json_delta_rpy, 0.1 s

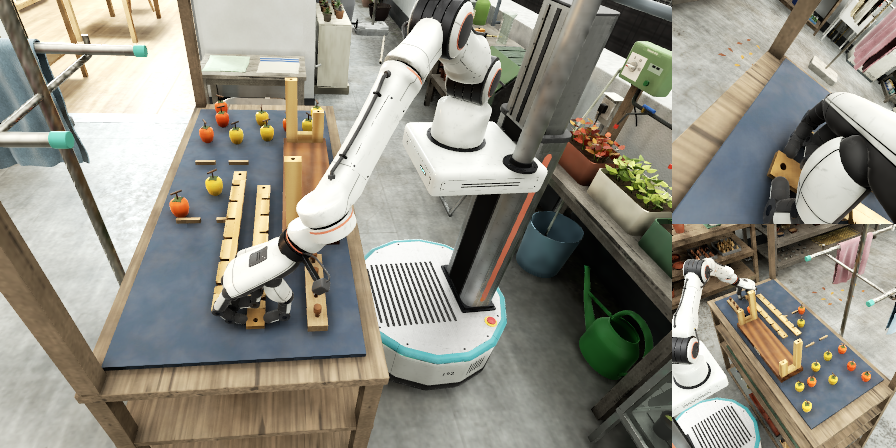R 640 491 810, 0 1 -100, 100 -5 0, 15, tips 24 41 154, 25 92 156, 9 62 97, -14 57 87, -30 56 78. Base. Camera 585 988 1484, -14 -75 -64, -99 14 6

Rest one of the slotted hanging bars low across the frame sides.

{"arm": {"position": {"x": -0.1, "y": 1.6, "z": 1.8}, "grip": 0.00, "middle": {"middle_x": 0.0, "middle_y": 0.0, "middle_z": -1.4}, "ring": {"ring_x": -0.4, "ring_y": 0.5, "ring_z": -1.4}, "little": {"little_x": -0.4, "little_y": 0.5, "little_z": -1.2}}}
